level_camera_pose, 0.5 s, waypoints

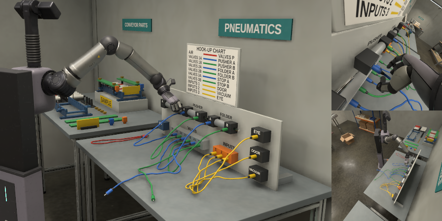R 64 443 1854, 31 94 16, 47 0 -88, 16, tips 14 20 90, 14 61 91, 6 37 60, -8 33 54. Base. Camera 1488, 0 23 97, 100 -1 0
R516611714531594516547500412016t500500500i500500500m500500500r500500500 B500500500

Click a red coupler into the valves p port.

R497606718534593516548498412052t500474514i499526513m500500501
